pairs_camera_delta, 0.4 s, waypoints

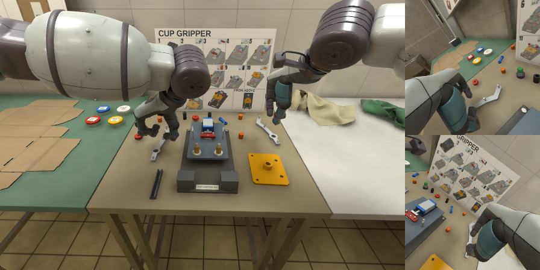R 207 -59 544, 0 80 60, -7 -60 80, 10, tips 21 37 153, 23 80 155, 9 55 93. L -130 10 569, 2 77 64, 97 15 -21, 13, tips 24 -34 133, 26 -82 135, 9 -54 93. Base. Camera 391, 0 -80 -60

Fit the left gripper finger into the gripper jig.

R: position x=+0 y=+0 z=+0 grip=-1 thumb thumb_x=+0 thumb_y=+0 thumb_z=+0 index index_x=+0 index_y=+0 index_z=+0 middle middle_x=-1 middle_y=+0 middle_z=+0 | L: position x=-6 y=+1 z=+5 rotation rx=+0.1 ry=-3.4 rz=-2.6 grip=+1 thumb thumb_x=+0 thumb_y=+0 thumb_z=+0 index index_x=+0 index_y=-1 index_z=+0 middle middle_x=+0 middle_y=+0 middle_z=+0
